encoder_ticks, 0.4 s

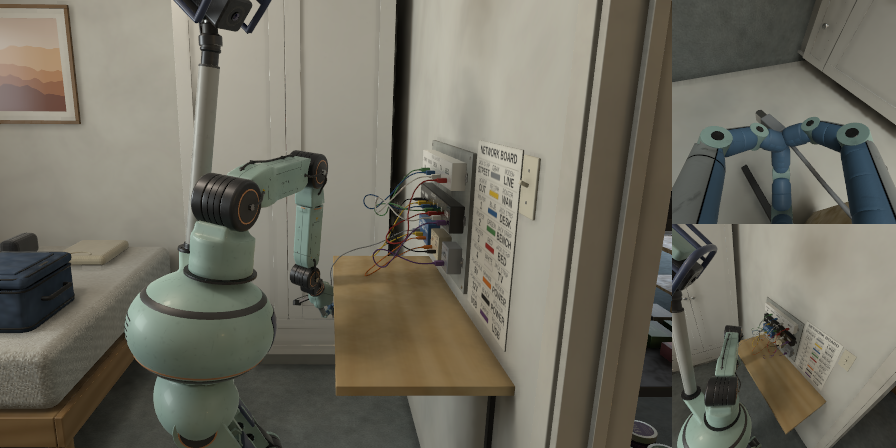R joints -48 74 100 8 -47 -12, 368 464 652, 52 52 -68, 42 53 74, 1, tips 0 -6 131, 10 1 132, -9 2 132. Torso joints 285. Base. Camera -119 -1138 1344, 29 93 -23, 96 -30 1
1500,2893,3180,2136,1517,1916,1,0,-6,131,10,1,132,-9,2,132,285,0,0,2048

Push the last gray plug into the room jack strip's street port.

1439,2843,3259,2196,1489,1916,0,0,4,123,-9,-5,117,8,-5,117,285,0,0,2048
